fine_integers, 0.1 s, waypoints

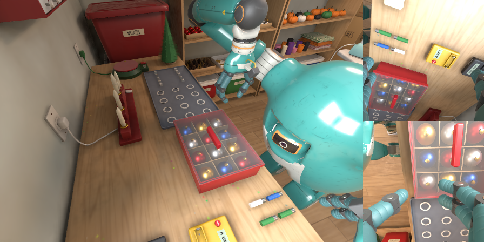R 281 -140 205, 2 0 -100, 100 0 2, 40, tips 0 -29 145, 12 28 147, -12 28 147. L 370 252 221, 9 -25 -97, 95 33 1, 126, tips 0 75 145, 12 -74 147, -12 -74 147. Base. Camera 570 253 534, -20 -70 -69, -95 30 -4
28056,-14020,20531,22081,22179,227,4021,0,-2940,14524,1151,2794,14678,-1152,2789,14672,36979,25159,22133,16917,23726,-2179,12610,0,7514,14544,1151,-7406,14654,-1152,-7406,14654,0,0,0

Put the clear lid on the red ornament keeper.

25466,-15922,21916,22123,22201,31,4048,0,-2936,14556,1152,2786,14686,-1152,2788,14693,36922,25137,22126,16926,23735,-2169,12610,0,7514,14544,1152,-7406,14654,-1151,-7406,14654,6,37,3
